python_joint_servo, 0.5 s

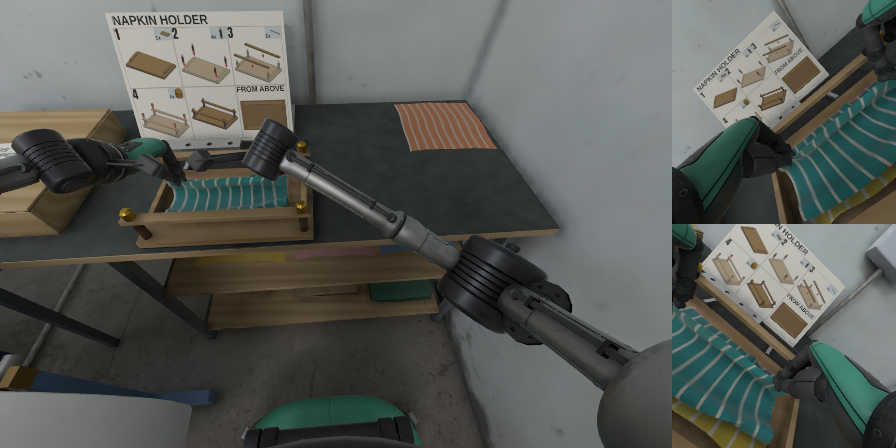R joints 56 3 -57 86 3 -77 52, 590 93 78, 23 3 -97, 96 13 23, 0, tips 16 44 125, 24 49 125, 8 50 126, -10 43 56, -22 42 51. L joints 93 73 -101 107 45 -35 53, 583 297 76, 22 -4 -97, -97 12 -23, 0, tips 14 -46 125, 24 -53 126, 5 -54 126, -10 -43 56, -22 -42 51. Torso joints 227. Base. Head -4 44. Camera 143 -6 470, 61 -5 -79, -7 -100 1
right.servo_j([0.975, 0.050, -0.996, 1.502, 0.047, -1.350, 0.901])
right.gripper.move(0.000)
right.move_thumb(0.016, 0.044, 0.125)
right.move_index(0.024, 0.049, 0.125)
right.move_middle(0.008, 0.050, 0.126)
right.move_ring(-0.010, 0.043, 0.056)
right.move_little(-0.022, 0.042, 0.051)
left.servo_j([1.627, 1.269, -1.760, 1.872, 0.789, -0.614, 0.921])
left.gripper.move(0.000)
left.move_thumb(0.014, -0.046, 0.125)
left.move_index(0.024, -0.053, 0.126)
left.move_middle(0.005, -0.054, 0.126)
left.move_ring(-0.010, -0.043, 0.056)
left.move_little(-0.022, -0.042, 0.051)
torso.move(0.227)
base.move(0.000, 0.000, 0.000)
head.move(-0.070, 0.768)

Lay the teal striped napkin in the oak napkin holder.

right.servo_j([0.971, 0.044, -0.998, 1.449, 0.037, -1.298, 0.903])
right.move_thumb(0.018, 0.069, 0.115)
right.move_index(0.021, 0.040, 0.121)
right.move_middle(0.005, 0.039, 0.120)
right.move_little(-0.021, 0.042, 0.051)
left.servo_j([1.597, 1.234, -1.760, 1.829, 0.746, -0.601, 0.954])
left.move_thumb(0.017, -0.070, 0.115)
left.move_index(0.020, -0.040, 0.121)
left.move_middle(0.005, -0.042, 0.119)
